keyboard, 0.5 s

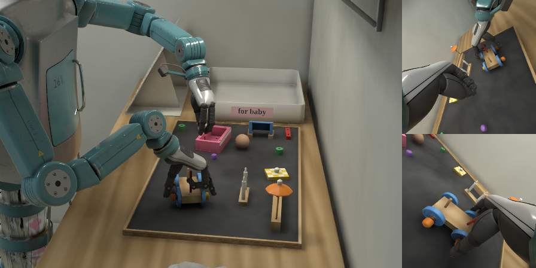R -18 748 1496, -1 100 7, 99 0 12, 72, tips 15 -12 123, 15 106 124, 6 44 80. L 11 659 1700, 1 100 0, -46 1 89, 0, tips 16 -44 124, 24 -53 126, 6 -51 125. Base. Camera 791, 0 37 93, 100 -1 0

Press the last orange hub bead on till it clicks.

R> r32 s3 x7 thumb 0 1 1 index 0 -3 1 middle 0 -1 -4
